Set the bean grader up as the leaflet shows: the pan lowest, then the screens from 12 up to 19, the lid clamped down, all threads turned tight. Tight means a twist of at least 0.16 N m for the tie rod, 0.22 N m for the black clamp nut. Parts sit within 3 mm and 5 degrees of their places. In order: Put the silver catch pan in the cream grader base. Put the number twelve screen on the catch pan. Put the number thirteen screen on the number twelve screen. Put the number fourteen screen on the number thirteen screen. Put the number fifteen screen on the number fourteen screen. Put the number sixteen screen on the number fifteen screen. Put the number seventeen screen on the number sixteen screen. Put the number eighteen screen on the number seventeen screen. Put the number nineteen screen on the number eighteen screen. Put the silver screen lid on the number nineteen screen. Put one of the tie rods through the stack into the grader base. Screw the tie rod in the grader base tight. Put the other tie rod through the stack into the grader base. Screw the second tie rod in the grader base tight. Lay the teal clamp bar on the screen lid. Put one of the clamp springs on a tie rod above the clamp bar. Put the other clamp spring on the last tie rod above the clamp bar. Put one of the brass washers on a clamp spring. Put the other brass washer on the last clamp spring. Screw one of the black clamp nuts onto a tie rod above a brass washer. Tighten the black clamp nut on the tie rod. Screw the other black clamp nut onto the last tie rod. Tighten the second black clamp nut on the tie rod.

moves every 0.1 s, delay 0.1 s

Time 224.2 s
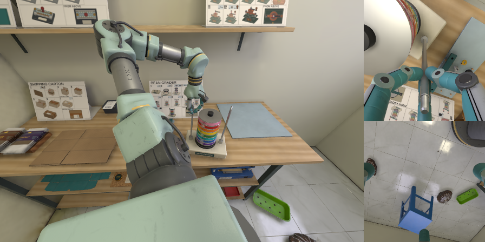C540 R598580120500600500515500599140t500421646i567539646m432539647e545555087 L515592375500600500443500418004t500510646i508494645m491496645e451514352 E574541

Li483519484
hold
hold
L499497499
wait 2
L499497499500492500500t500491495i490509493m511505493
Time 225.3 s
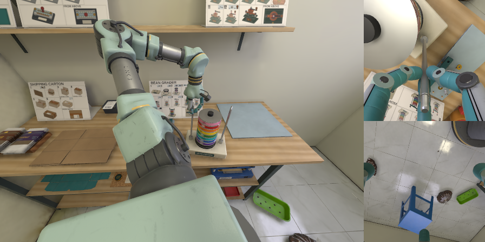C540 R598580120500600500515500599140t500421646i567539646m432539647e545555087 L515592375500600500461500408007t500512647i510493646m490494646e451514352 E574541

L499499499500433500500i502499499
L499499500500433500500e499505502
L499499500501433500500t500501500
L499499500501432500500i502500501m499499501
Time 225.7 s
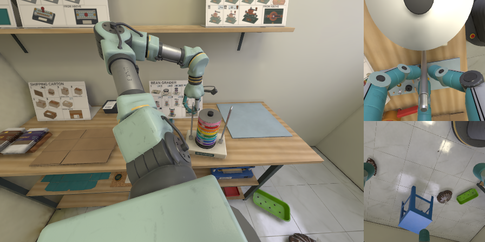C540 R598581120500600500515500599140t500421646i567539646m432539647e545555087 L515591375500600500541500409012t500515646i512492645m488493645e451515353 E574541

L499499499500432500500t500501500i502500501m499499501
L499499499500432499500e498506502
L499499500500432499500t500501501m499499501
L499499500500432500500
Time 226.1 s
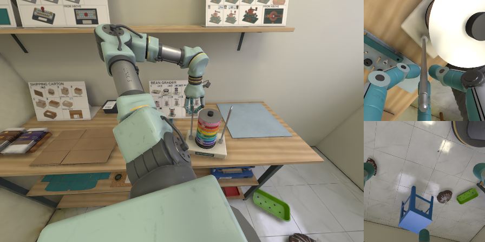C540 R598580120500600500515500599140t500421646i567539646m432539647e545555087 L515591375500600500596500470015t500515646i513492646m487492646e450517353 E574541

L498499500500432500500
L499499499500432500500e499507503
L499499499500433500500
L499500499500433500500
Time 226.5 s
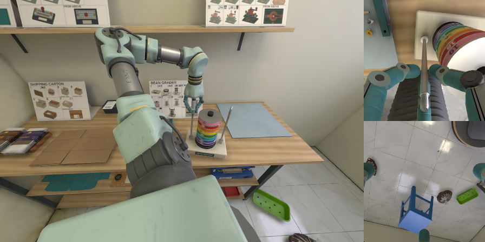C540 R598581120500600500515500599140t500421646i567539646m432539647e545555087 L515591375500600500585500553016t500516647i513492646m486492647e449519354 E574541

L498499500500432500500
L499499500500432500500
L499499500500432500500e499509503
L499499500500432500500
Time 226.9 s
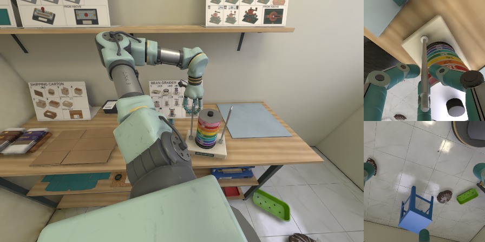C540 R598581120500600500515500599140t500421646i567539646m432539647e545556087 L515592375500600500517500599016t500516647i513492646m486492647e449521354 E574541

L499499500500432500500
L499499500500432500500
L499499499500433500500
L499499499500433500500e499509503
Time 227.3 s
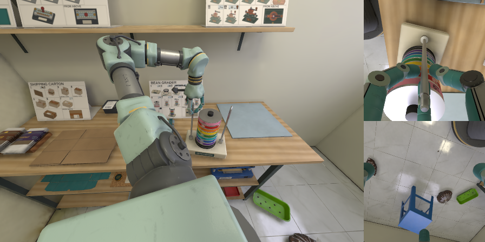C540 R598580120500600500515500599140t500421646i567539646m432539647e545555087 L515591375500600500437500577016t500516647i513492646m486492647e448523355 E574541

L499499499500432500500
L499499500500432500500
L499499500500436500500
L499499500500456500500
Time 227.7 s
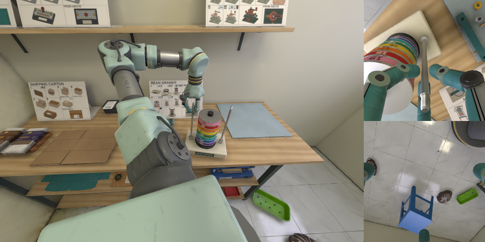C540 R598581120500600500515500599140t500421646i567539646m432539647e545555087 L515592375500600500400500503016t500516647i513492646m486492647e448526356 E574541

hold
hold
L499499499500499500500
hold
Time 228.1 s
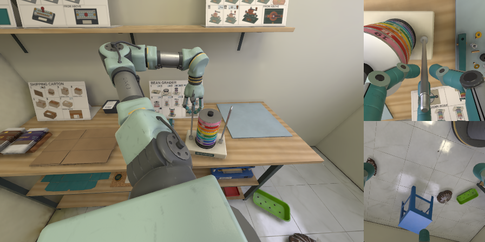C540 R598580120500600500515500599140t500421646i567539646m432539647e545555087 L515592375500600500406500465016t500516647i513492646m486492647e448527356 E574541

hold
L499499500500509499500t500495500i497501501m504503500e500503501
L499499500500520499500t500494500i496502501
L499499500500539500500t500494500i496502500m505503500
